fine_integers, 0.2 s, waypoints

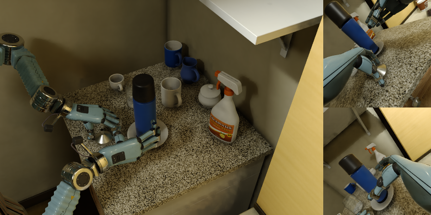R 580 -106 143, 40 89 -21, 92 -40 5, 104, tips 16 28 127, 25 149 128, 7 149 127, -12 150 123, -27 151 107. L 497 16 23, 0 0 -100, -93 36 0, 72, tips 16 -45 128, 25 -133 128, 6 -133 127, -12 -134 122, -28 -136 107. Camera 330 -799 956, 32 63 -70, 89 -46 -1
57955,-10623,14326,-16776,-11520,-14014,10427,1640,2848,12663,2475,14903,12759,668,14947,12707,-1172,15030,12264,-2734,15148,10667,49685,1620,2286,-17803,25869,-57,7162,1621,-4485,12797,2465,-13287,12771,619,-13308,12710,-1167,-13382,12244,-2775,-13632,10663

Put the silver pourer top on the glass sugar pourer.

57961,-10635,14321,-16776,-11520,-14013,10413,1632,2876,12668,2481,14987,12697,663,14930,12734,-1178,15045,12261,-2754,15234,10625,49719,1614,1882,-17803,25870,-54,7200,1630,-4461,12796,2537,-13320,12771,622,-13314,12702,-1172,-13361,12246,-2779,-13635,10658
